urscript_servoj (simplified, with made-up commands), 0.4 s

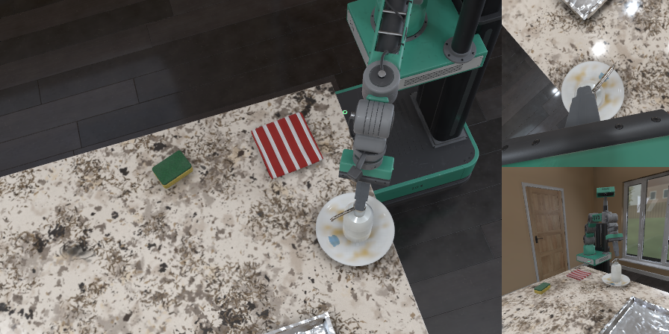R joints -61 26 10 61 0 63 0, 380 568 206, 17 30 -94, 87 -49 0, 0. Torso joints 540. Camera 637 1108 1685, -2 -43 -90, -96 26 -10
servoj([-1.0575, 0.4554, 0.1768, 1.0567, 0.0010, 1.1044, -0.0034])
rq_move(255)
set_torso([0.540])

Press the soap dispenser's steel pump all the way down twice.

servoj([-1.0573, 0.4536, 0.2237, 1.1082, -0.0002, 1.0084, -0.0023])
rq_move(254)
